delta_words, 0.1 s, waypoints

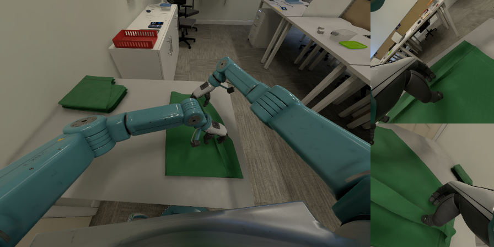R 77 484 467, 0 100 0, -99 0 -16, 41, tips 15 19 124, 21 75 126, 4 75 126. L 124 489 254, 0 100 0, -99 0 -16, 41, tips 15 -19 124, 21 -75 126, 4 -75 126. Base. Head -6 54. Camera 522, 0 81 58, 100 0 0

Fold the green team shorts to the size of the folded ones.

R right 2 down 8 tipaway 0 close 1t499499500i500500500m500500500 L down 8 cw 1 open 1t500500500i500499500m500500500 B500500500 E502500
